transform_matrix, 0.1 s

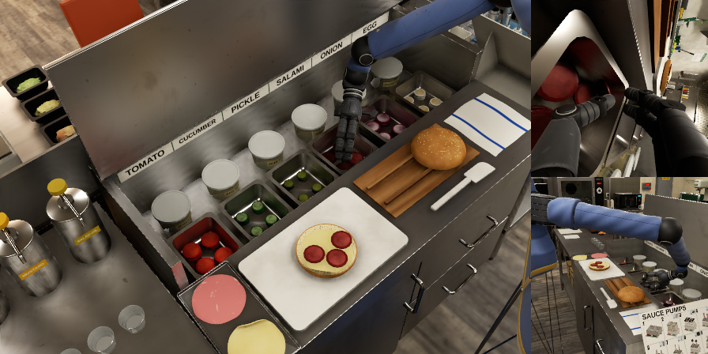R 682 -411 79, -15 86 -49, -8 48 87, 14, tips 0 -19 176, 15 17 178, -15 17 178. Base. Camera 379 702 1369, 30 -57 -77, -92 -39 -7
matrix: -0.985 -0.080 -0.152 0.682 -0.171 0.484 0.858 -0.411 0.005 0.871 -0.491 0.079; gripper: 0.014; thumb: 0.000 -0.019 0.176; index: 0.015 0.017 0.178; middle: -0.015 0.017 0.178
base: 0.000 0.000 0.000

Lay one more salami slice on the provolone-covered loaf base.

matrix: -0.985 -0.088 -0.147 0.682 -0.171 0.516 0.839 -0.409 0.002 0.852 -0.523 0.073; index: 0.015 0.018 0.178
